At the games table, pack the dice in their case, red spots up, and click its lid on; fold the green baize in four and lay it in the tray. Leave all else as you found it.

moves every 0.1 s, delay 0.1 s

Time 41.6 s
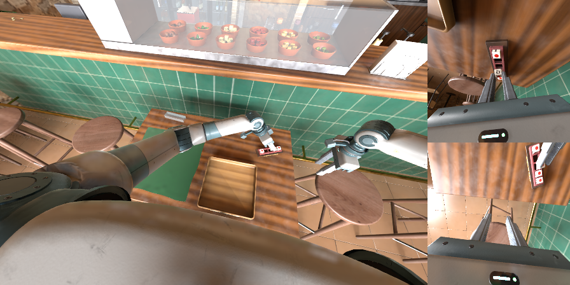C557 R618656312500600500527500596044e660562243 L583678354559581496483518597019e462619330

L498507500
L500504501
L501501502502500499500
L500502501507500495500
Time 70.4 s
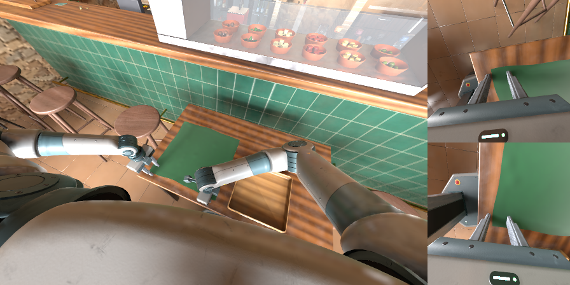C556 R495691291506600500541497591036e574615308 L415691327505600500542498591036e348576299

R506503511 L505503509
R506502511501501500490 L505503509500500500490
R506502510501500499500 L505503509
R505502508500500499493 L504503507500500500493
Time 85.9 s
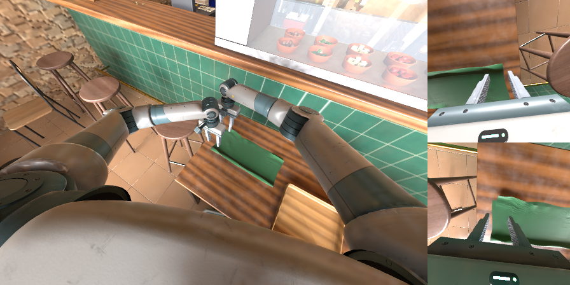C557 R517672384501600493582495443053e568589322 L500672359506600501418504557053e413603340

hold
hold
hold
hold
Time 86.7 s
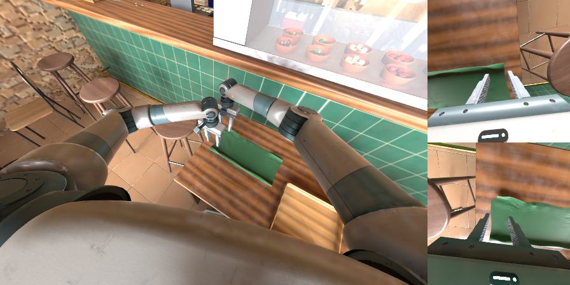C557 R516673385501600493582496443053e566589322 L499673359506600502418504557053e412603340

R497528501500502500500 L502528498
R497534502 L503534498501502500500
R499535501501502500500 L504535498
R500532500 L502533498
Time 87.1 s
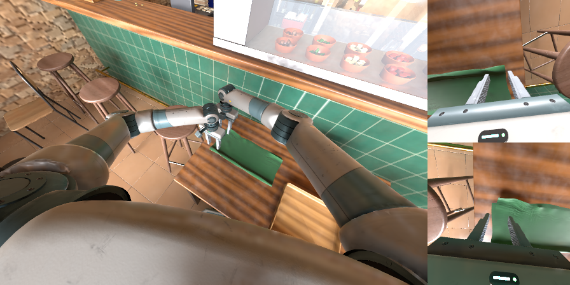C557 R515685386500600493581495441053e559593321 L500685359506600502419504559053e414608337

R501526499 L501526498
R500519498 L501519498
R502510498 L502510498
R504504496500500500487 L504504497500500499487
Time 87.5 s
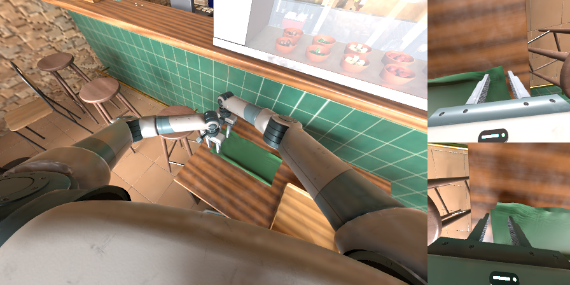C557 R515691387500600494581496441053e555596320 L500691359506600502419503559053e415611336

R507504494499500499500 L507504495
R510504491498500498490 L511504492498500497485
R512504490498500498490 L513504490
R514504489497500498490 L513504489498500497490
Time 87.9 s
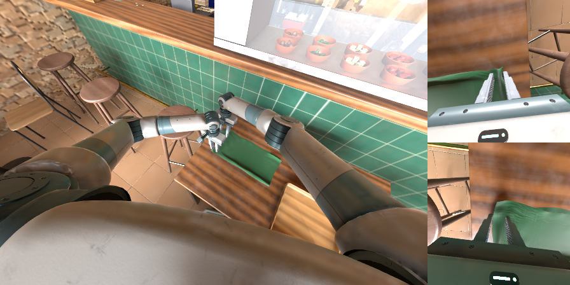C557 R517691385501600494581496441027e558597319 L502691358507600502419505559018e417611336

R514504489497500498490 L514504488498501497490
R514504490497500497490 L511504491498500498491
R510504492498500498490 L509504492498500498491
R508503494498500498491 L504504495499500498494
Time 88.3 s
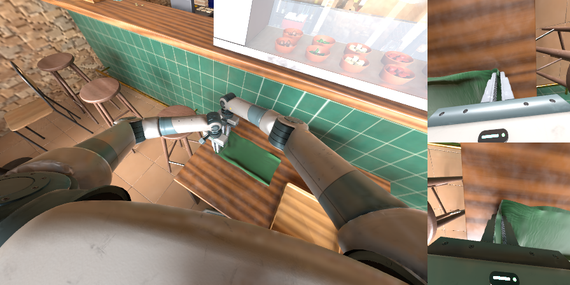C557 R519691384502600493581494442015e560597320 L504690357508600501419506559012e418612336

R506503495499501499493 L502504497499500499494
R505503496499501499493
R504503496499501499493
R504503497499500499494 L501504497
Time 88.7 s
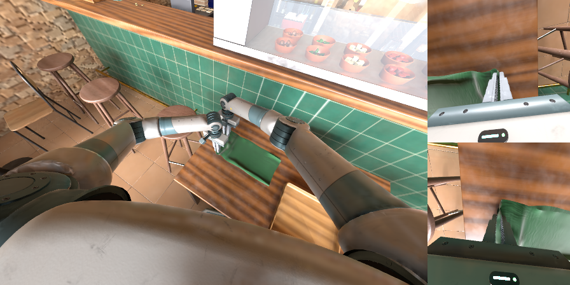C557 R520691384502600493581494441013e561597320 L505690357509600500419507559007e417612336

R504502497 L501503497500500500500
R504499497 L501500497
R505492496 L502493496
R507482494 L504484494
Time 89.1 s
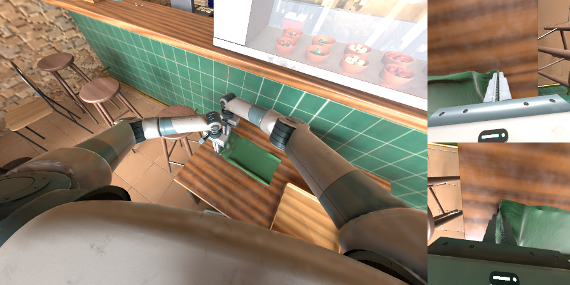C557 R520690383503600492581493442013e562597319 L505690356509600500419508559003e417612335

R512471490 L511472491e507490509
R518464486500500501500 L517465487e512488511
R521465484 L520465485500500501500
R520470485 L518470486
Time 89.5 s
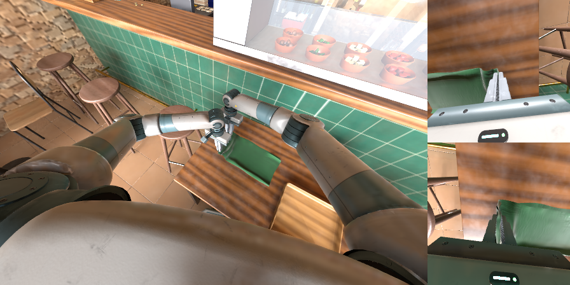C557 R525680379503600493581493442013e575593319 L509680352509600500419507559003e420609338

R513481490 L512481491500500501500
R507490495
hold
hold
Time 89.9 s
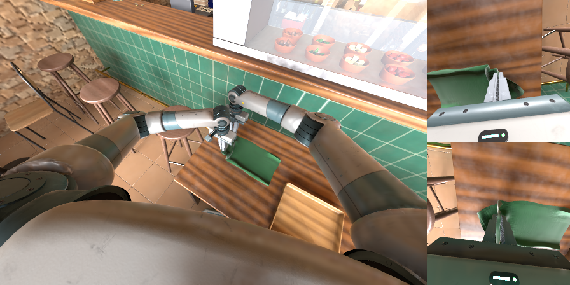C557 R528675377502600492581493442013e580592318 L512676350508600500419507559003e422608339

hold
hold
hold
hold
R499500499
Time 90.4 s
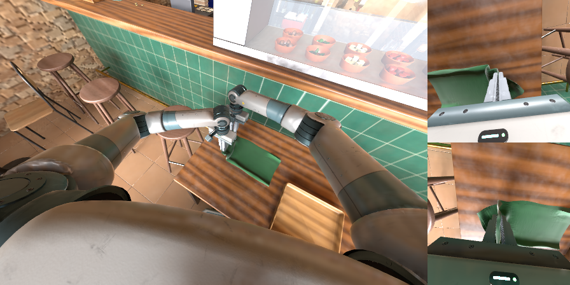C557 R528675377502600492581493442013e580592318 L512676350508600500419507559003e422608339

hold
hold
hold
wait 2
R494507503 L494507502
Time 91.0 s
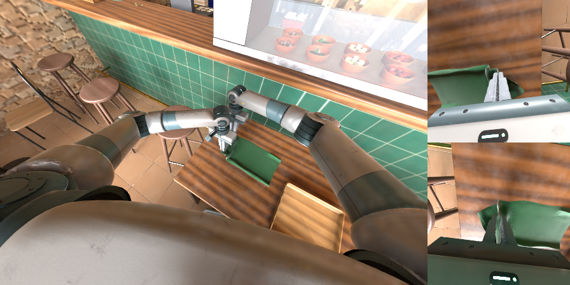C557 R528676377502600492581493442013e580592318 L512676350508600500419507559003e422608339

R488515507 L488515507
R481524511 L482524511500500499500
R479527513 L480528512
R483527510 L483528510
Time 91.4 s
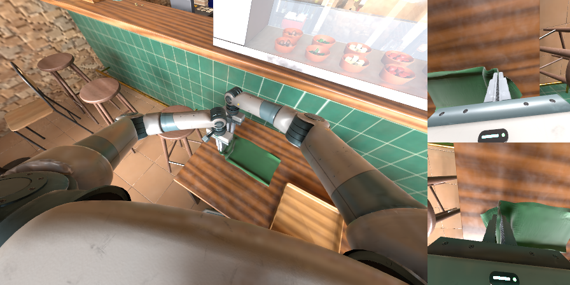C557 R522683381502600491581493442013e570594320 L507683353509600500419507559003e418610337

R488525507501500499510 L489525506
R492516506501500500503 L495516503
R491507506501500500513
R488499508
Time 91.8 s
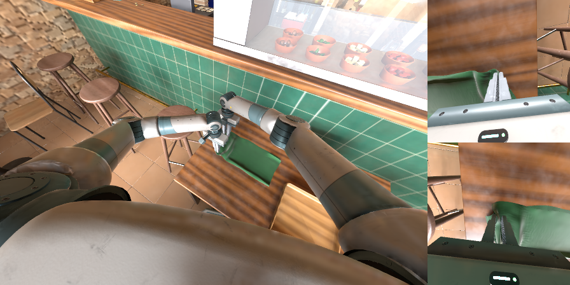C557 R519689384503600491581493442024e559596320 L504689355509600500420508559003e416612335

R486494508501500500529 L500500499
R489487506
R495480502501500501500
R500475500502500502500
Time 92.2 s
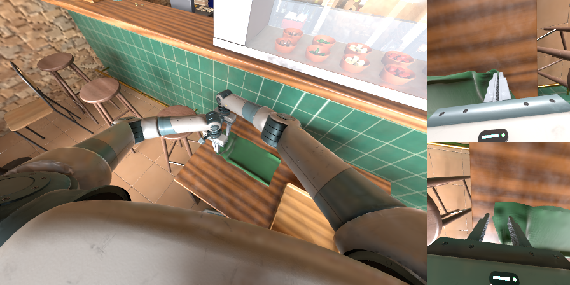C557 R515685386502600492581493442053e554593321 L504690355509600500419508559003e417612335

R503475498502501503500
R501482498
hold
hold
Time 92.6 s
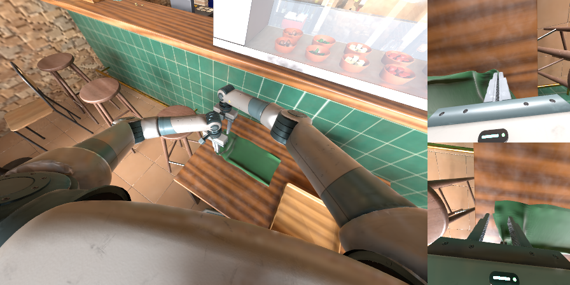C557 R514680386500600494581496441053e560592321 L504689355509600500419507559003e416612335

R500498498
hold
hold
R502508498
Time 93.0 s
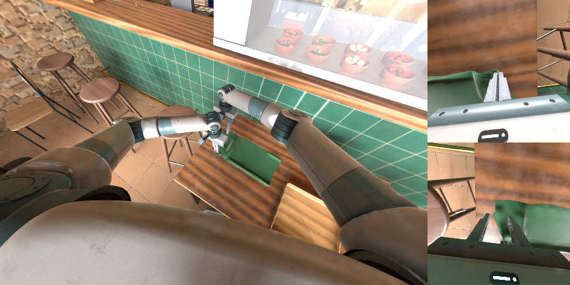C557 R515680386500600493580496441053e561592321 L504689355509600500419508559003e416612335

R502518498500499499500
R502525497499499499500
R502526497
R501522497
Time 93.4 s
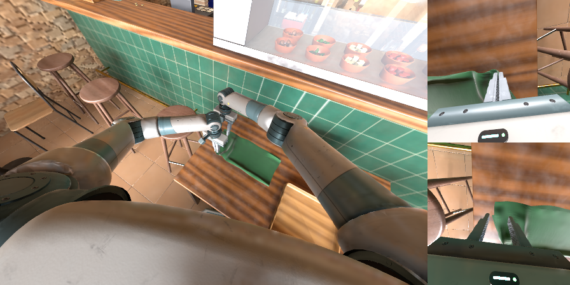C557 R515687386501600492581495442053e556594320 L504689355509600500419508559003e416612335

R502517498
R502510498
R504506496500500499487
R507506494
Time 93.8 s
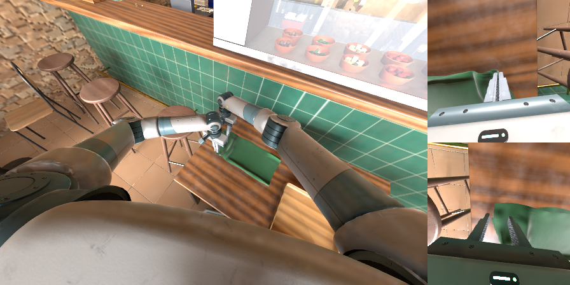C556 R515691387500600493581496442043e553596320 L504689356509600500419507559003e416612336

R512505491498500497484
R514505489
R515505488497501497490
R516505488497501497490
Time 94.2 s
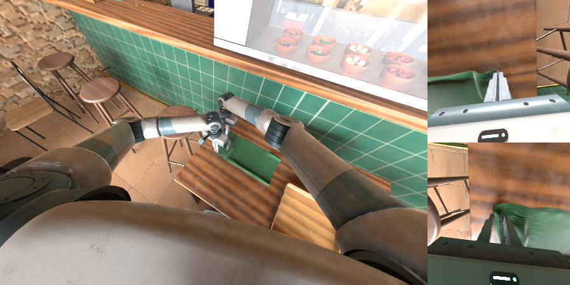C557 R517691385502600493581494442018e558596320 L505690356509600500419508559003e417612335

R513505490498501497491
R511505491498500498491
R508505493498500498495
R504505495498500499495
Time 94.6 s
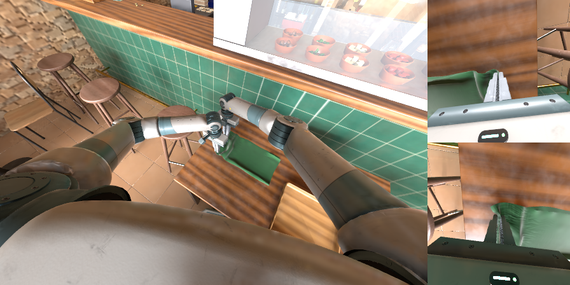C557 R519691384503600492581493442004e559596320 L504689356509600500419507559003e416612336

hold
hold
R503504496
R503503496
R503499496 L501498499
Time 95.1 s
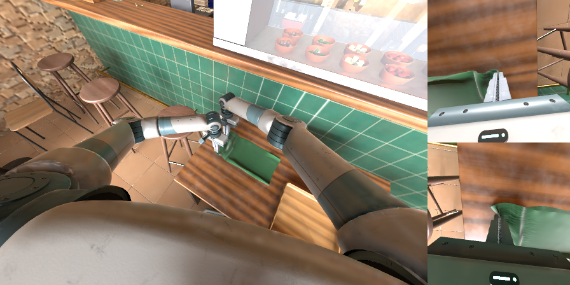C557 R520691383504600491581491442004e559596320 L504689356509600500419508559003e416612335

R505492495 L502491498
R507483494500501500490 L504482496
R512472491 L511473492
R518465486501500501500 L517469487
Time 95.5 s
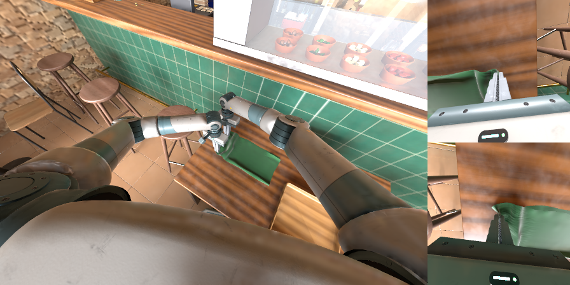C557 R521688382504599491581491442003e565595319 L505686355509600500419508559003e417611336

R521465484 L520470486501500501500
R520470485 L519474487e517493510
R513480490499500501500 L513483491
hold
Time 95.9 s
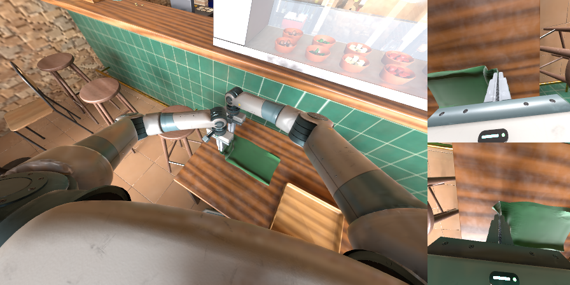C557 R527677378504600492581492442003e579592319 L511676351509600501419506559003e421608339

hold
hold
hold
hold
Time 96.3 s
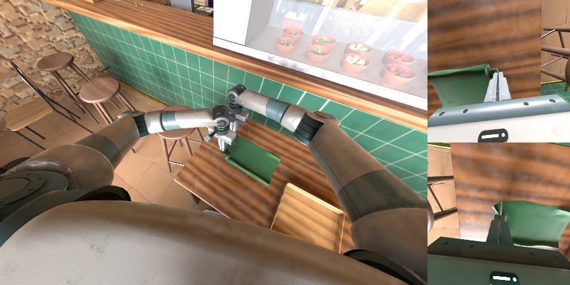C557 R528675377503600491581492442003e580591319 L512675350509600501419506559003e422608339

R507491494 L507491494
R515481488501500501500 L515482489
R527467481 L526467481500500501500
R536458474501500502500e554488486 L535458475
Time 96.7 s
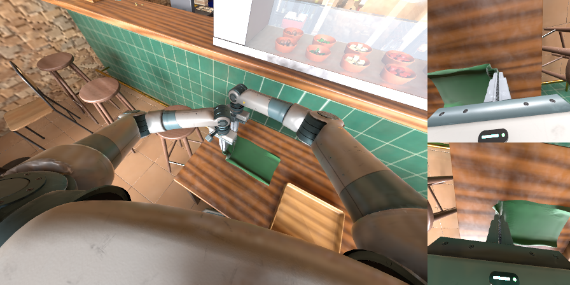C557 R531672375503600492581493442003e588589317 L515672348509600501419507559003e426607340

R544453469 L543453470501500502500
R549457466500500502500 L547457467501500502500
R552471463500500502500 L550471465501500502500
R554489461500500502500 L551489464501500502500e560492502
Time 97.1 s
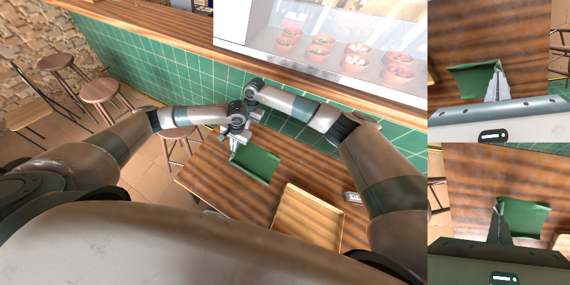C557 R545657365501600494581495442003e609585310 L528657338507600502419505559003e443604343

R553510462500501502500 L549511465e556493498
R550526464501501502500 L547526467501500501500e551501492
R546537467501500502500 L543537469501500501500e546513483
R542541469 L541541470e543519477
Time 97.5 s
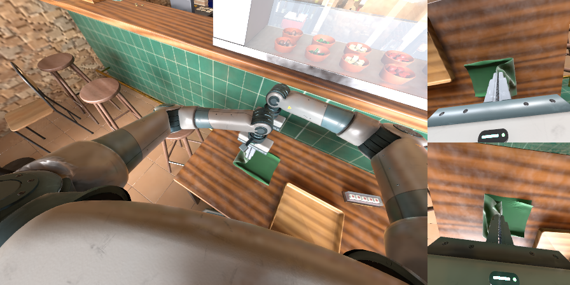C557 R563661352499600495581498441003e626588295 L545661327504600503419502559003e462605341

R537541473501500501500 L536541473501500500500
R531539476 L530539477501500500500
R524537482501500501500 L523536483501500500500
R518534486 L517534487
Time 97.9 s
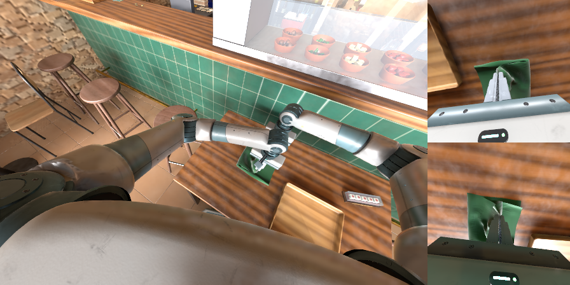C557 R575675343497600495581499441003e633593283 L557676318503600504419500559003e473611333

R514531490 L512531490
R510527491 L509527492
R506518494 L506518495
hold
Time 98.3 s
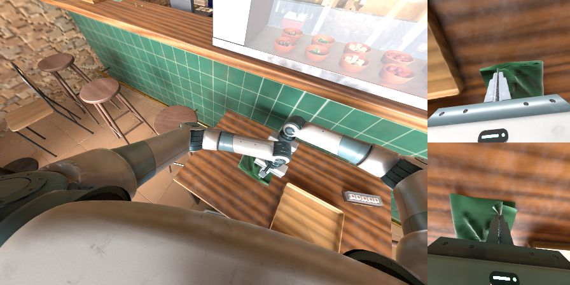C557 R580686340497600496581500441003e634596279 L562686315503600504419500559003e477615328

R500501499
hold
hold
R499500499500500500513 L499500499501500500513
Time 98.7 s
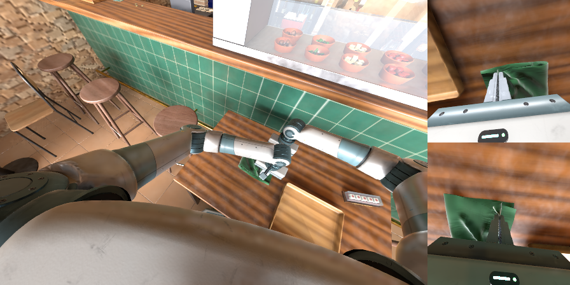C557 R581687340497600496581500441003e635597279 L563687314503600504419500559003e477615328

R500500498500500500525 L499499499501500500533
R505502494 L502497497
R511502490 L505494495500500500508
R515502487 L508491493
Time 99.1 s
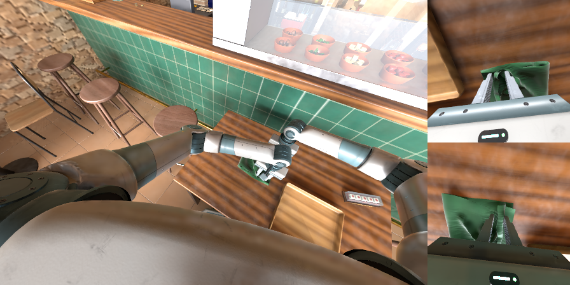C557 R583688338497600496581500441028e636597277 L563687314503600505419500559044e478615327

R517500486 L510488491
R517499487 L514484489
R516498487 L517482486
R515498488 L521481484e525490494
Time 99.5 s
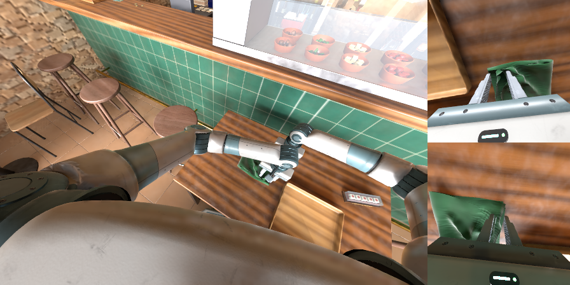C557 R588689334497600496581500441028e640595272 L568682310503600504419500559044e483614326

R513495489500500500520 L522482483500500500504e526489493
R510484492 L517481487
R506471494 L510479491
R503456497 L503476496
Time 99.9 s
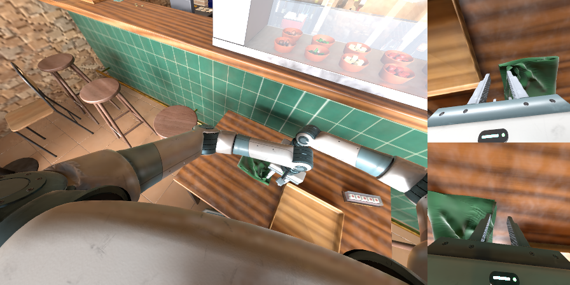C557 R592684331496600496581501441048e643592268 L574676306503600504419499559048e490610324

R498449500e510475503 L498473499
R486456508499500499500 L486477508500500499500
R473469518 L473484518499500499500
R456485529498500499500 L456493530499500498500
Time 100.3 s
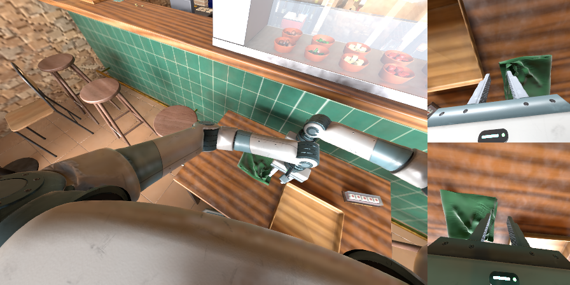C556 R589670333497600496581500441048e644586272 L571669308503600504419500559048e486608328

R445494538498500498500 L445499538498500498500e441501529
R438500541498500498500 L438502542498500498500e433500528
R437502542498500497500 L438503542498500498500e431498524
R442506539 L442506539e434499518
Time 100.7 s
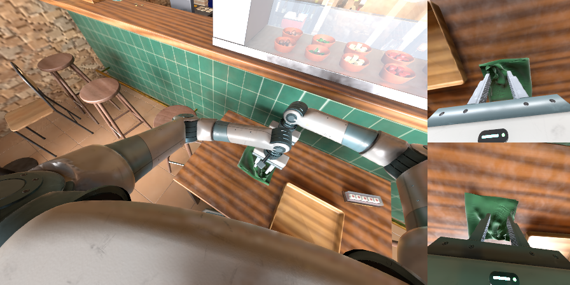C557 R570669347499600493581497441048e629589290 L552669322506600502419504559048e465609337

R448511534499500498500 L449512533499500499500e442500512
R463518523 L463519523499500499500
R478522514 L478523514
R491518505 L490518506
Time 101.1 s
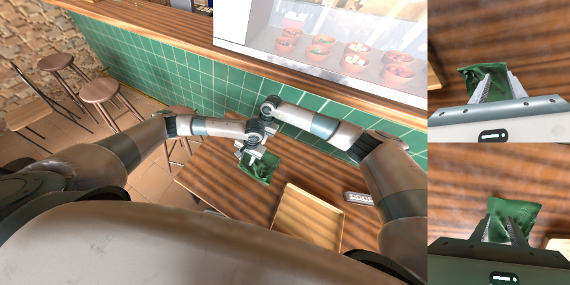C557 R557674356501600491581494441048e615593301 L539674331508600501419506559048e449610340

hold
hold
R500500499
hold
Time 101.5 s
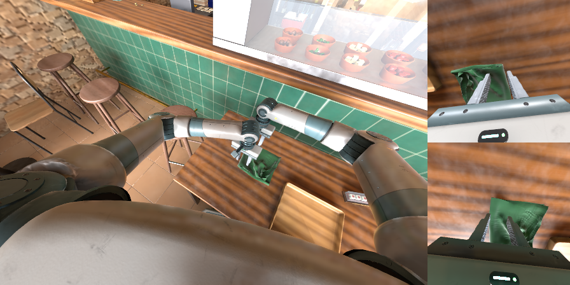C557 R556677357501600492581495441048e613595302 L538677332508600501419506559048e448610339

hold
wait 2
R499498500 L499499499
R498498500
hold
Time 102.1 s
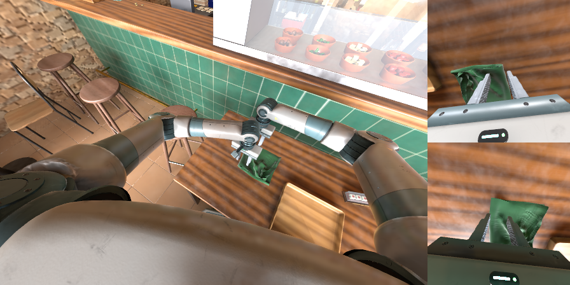C557 R556677357501600492581495441048e613595302 L538677332508600501419506559048e448610339

hold
hold
R496509500 L499509498
R492519502 L499519497
R490529502 L498529497
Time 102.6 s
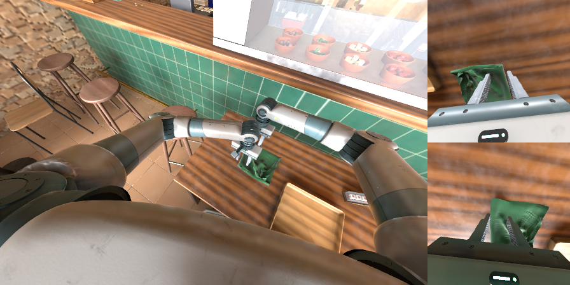C557 R555678357501600492581495441048e611596302 L538678332508600501419506559048e448612339

R491532503 L499532498
R495529501 L499529498
R498522500 L500523498
R500513498500500499500 L501513498
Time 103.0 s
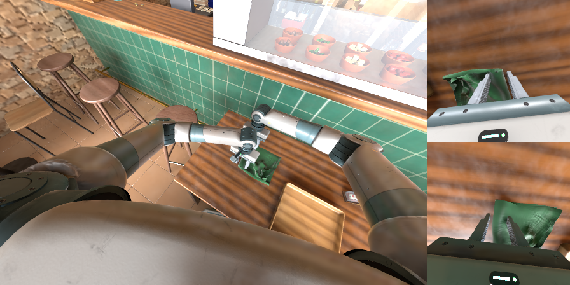C557 R553689358501600492581495441048e607601302 L537689331508600501419506559048e448616335

R502506497500500498488 L502506497500500499488
R505504495499500497500 L505505495499501498500
R508504494498500497481 L509504492497501496487
R510504492497500497500 L511504490497500495500
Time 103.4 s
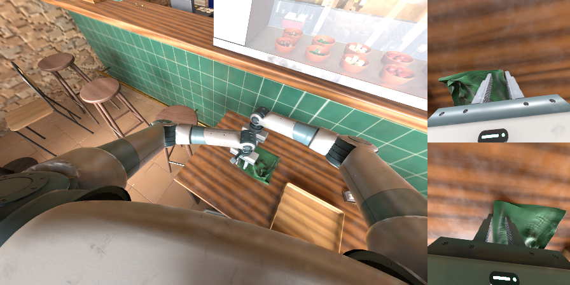C557 R554690359503600492581493441025e607601303 L539690332508600501420506559026e450616335

R512504491497500497490 L512504490497500495490
R513504490497500497490 L514504488497500495490
R512504491497500497492 L512504490497500496491
R510504492497501497492 L511504491497500496491
